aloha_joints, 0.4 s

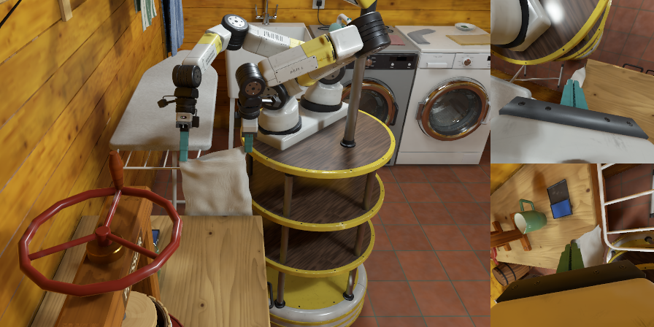R joints -40 76 68 84 -61 53 -112, 155 520 235, -28 35 -89, 65 -62 -45, 2. L joints 15 -55 -68 140 -41 71 -11, 1 378 279, 18 -19 -97, -69 68 -26, 2. Camera -846 1279 986, 59 -61 -53, -72 -70 1
[0.269, -0.956, -1.178, 2.446, -0.717, 1.240, -0.198, 0.02, -0.699, 1.319, 1.190, 1.459, -1.069, 0.918, -1.950, 0.02]

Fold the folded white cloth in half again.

[0.219, -0.942, -1.304, 2.418, -0.863, 1.166, -0.202, 0.03, -0.753, 1.400, 1.177, 1.415, -1.137, 0.830, -1.919, 0.03]
